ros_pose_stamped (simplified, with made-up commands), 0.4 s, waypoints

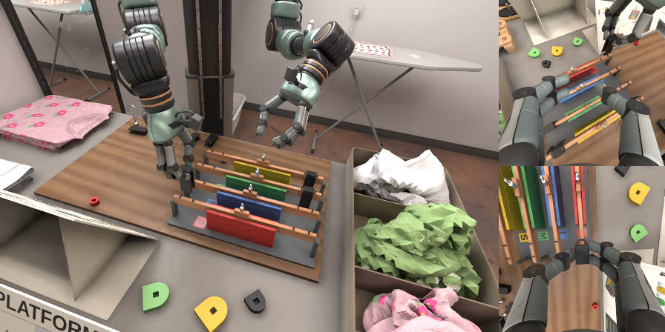R 587 -133 1012, 14 21 -97, 85 -52 1, 13, tips 0 -15 144, 12 16 146, -12 15 146. L 577 59 1079, 35 -62 -71, -87 -49 0, 37, tips 0 27 146, 12 -26 146, -12 -26 146. Base. Camera 1036 -118 1397, -73 21 -64, 23 97 6
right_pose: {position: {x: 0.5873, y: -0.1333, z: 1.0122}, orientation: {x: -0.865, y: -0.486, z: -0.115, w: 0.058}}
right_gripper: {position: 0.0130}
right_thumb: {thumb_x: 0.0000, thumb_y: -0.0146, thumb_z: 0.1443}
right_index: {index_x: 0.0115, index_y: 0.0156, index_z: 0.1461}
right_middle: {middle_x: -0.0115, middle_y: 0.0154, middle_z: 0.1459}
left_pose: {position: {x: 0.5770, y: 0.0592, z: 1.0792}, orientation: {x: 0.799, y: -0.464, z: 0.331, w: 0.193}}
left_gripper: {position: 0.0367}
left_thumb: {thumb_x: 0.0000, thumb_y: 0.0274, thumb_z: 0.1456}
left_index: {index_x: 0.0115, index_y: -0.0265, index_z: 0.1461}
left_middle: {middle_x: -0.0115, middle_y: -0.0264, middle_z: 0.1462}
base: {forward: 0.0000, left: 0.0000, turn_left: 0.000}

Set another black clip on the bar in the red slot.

right_pose: {position: {x: 0.5864, y: -0.1372, z: 0.9902}, orientation: {x: -0.860, y: -0.495, z: -0.114, w: 0.046}}
right_gripper: {position: 0.0000}
right_thumb: {thumb_x: 0.0000, thumb_y: 0.0066, thumb_z: 0.1333}
right_index: {index_x: 0.0115, index_y: -0.0029, index_z: 0.1384}
right_middle: {middle_x: -0.0115, middle_y: -0.0024, middle_z: 0.1388}
left_pose: {position: {x: 0.5773, y: 0.0598, z: 1.0788}, orientation: {x: 0.799, y: -0.464, z: 0.331, w: 0.193}}
left_gripper: {position: 0.0366}
left_thumb: {thumb_x: 0.0000, thumb_y: 0.0273, thumb_z: 0.1456}
left_index: {index_x: 0.0115, index_y: -0.0266, index_z: 0.1460}
left_middle: {middle_x: -0.0115, middle_y: -0.0265, middle_z: 0.1461}
base: {forward: 0.0000, left: 0.0001, turn_left: 0.000}
